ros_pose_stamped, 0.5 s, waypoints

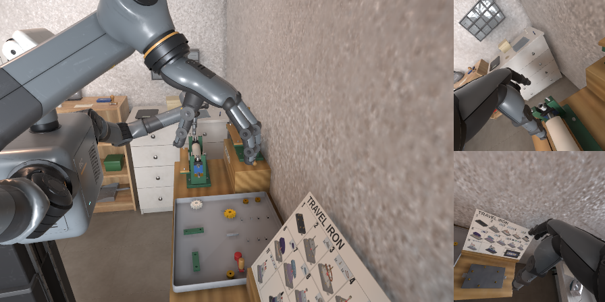R 413 -331 589, 0 0 -100, 91 -42 0, 96, tips 17 -13 122, 29 106 123, 6 107 125, -18 107 121. L 485 689 213, 3 -1 -100, -8 -100 1, 70, tips 16 13 122, 29 -103 125, 6 -44 75, -13 -40 66. Base. Camera 340 -730 775, 20 88 -44, 97 -22 1
right_pose: {position: {x: 0.4126, y: -0.3307, z: 0.5891}, orientation: {x: -0.844, y: -0.537, z: 0.000, w: 0.002}}
right_gripper: {position: 0.0960}
right_thumb: {thumb_x: 0.0168, thumb_y: -0.0127, thumb_z: 0.1219}
right_index: {index_x: 0.0291, index_y: 0.1060, index_z: 0.1235}
right_middle: {middle_x: 0.0056, middle_y: 0.1070, middle_z: 0.1246}
right_ring: {ring_x: -0.0180, ring_y: 0.1068, ring_z: 0.1211}
left_pose: {position: {x: 0.4849, y: 0.6890, z: 0.2132}, orientation: {x: 0.999, y: -0.040, z: 0.016, w: 0.006}}
left_gripper: {position: 0.0700}
left_thumb: {thumb_x: 0.0164, thumb_y: 0.0129, thumb_z: 0.1218}
left_index: {index_x: 0.0287, index_y: -0.1029, index_z: 0.1245}
left_middle: {middle_x: 0.0056, middle_y: -0.0442, middle_z: 0.0747}
left_ring: {ring_x: -0.0131, ring_y: -0.0398, ring_z: 0.0665}
base: {forward: 0.0000, left: 0.0000, turn_left: 0.000}

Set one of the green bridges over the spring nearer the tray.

right_pose: {position: {x: 0.4125, y: -0.3310, z: 0.5890}, orientation: {x: -0.844, y: -0.537, z: 0.000, w: 0.002}}
left_pose: {position: {x: 0.4761, y: 0.6176, z: 0.2137}, orientation: {x: 0.975, y: -0.223, z: 0.015, w: 0.007}}
left_gripper: {position: 0.0425}
left_thumb: {thumb_x: 0.0173, thumb_y: -0.0094, thumb_z: 0.1150}
left_index: {index_x: 0.0273, index_y: -0.0878, index_z: 0.1222}
left_middle: {middle_x: 0.0056, middle_y: -0.0441, middle_z: 0.0743}
left_ring: {ring_x: -0.0131, ring_y: -0.0398, ring_z: 0.0660}
